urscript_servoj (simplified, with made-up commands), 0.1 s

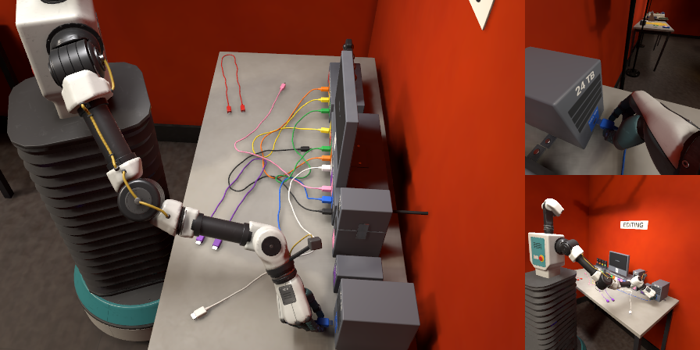R joints 12 46 57 0 -52 120, 414 -744 38, 52 -20 -83, -35 -94 0, 7, tips 16 32 124, 16 61 125, 7 45 63, -10 43 56, -22 41 51. Torso joints 366. Base. Camera 132 -1192 1089, 21 65 -73, 95 -31 0
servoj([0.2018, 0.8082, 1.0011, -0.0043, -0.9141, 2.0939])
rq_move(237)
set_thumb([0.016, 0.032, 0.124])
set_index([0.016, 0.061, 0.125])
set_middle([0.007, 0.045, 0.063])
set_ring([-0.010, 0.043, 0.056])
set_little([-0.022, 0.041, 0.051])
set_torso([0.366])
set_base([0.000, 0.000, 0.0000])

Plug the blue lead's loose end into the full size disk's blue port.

servoj([0.2168, 0.8039, 0.9835, -0.0092, -0.9067, 2.0863])
rq_move(255)
set_thumb([0.016, 0.040, 0.122])
set_index([0.017, 0.053, 0.122])
set_little([-0.021, 0.042, 0.051])
set_base([0.000, 0.000, -0.0003])
